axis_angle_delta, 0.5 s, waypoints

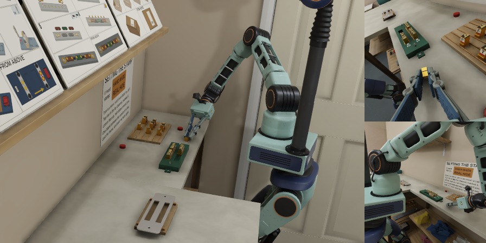R 429 -70 845, 3 82 -57, 100 -7 -5, 13. Base. Camera -293 1864 1665, 34 -87 -35, -91 -40 10

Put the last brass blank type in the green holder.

position: 0.3 0.5 5.4; rotation: -0.91 0.40 -0.10 5.8; gripper: 0.9
base: 0.0 0.0 0.0
